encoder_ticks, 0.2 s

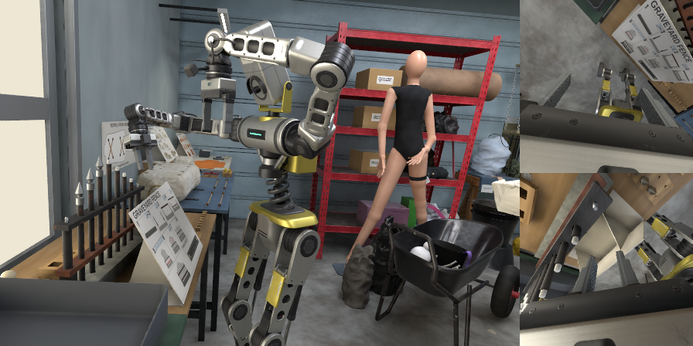R joints 91 64 -83 99 -69 92 108, 421 -264 327, -11 32 -94, -94 -33 0, 32. L joints 146 44 -113 105 131 -98 56, 358 188 505, 0 0 -100, 0 -100 0, 110. Torso joints 466. Base. Camera 733 966 541, -55 -82 -17, -83 55 7
3079,2772,1109,3172,1259,3093,3271,32,3704,2545,757,3243,3542,938,2683,110,466,0,0,2048

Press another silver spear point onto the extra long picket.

3031,2854,1099,3244,1245,3070,3184,32,3704,2544,756,3242,3541,938,2683,110,466,0,0,2048
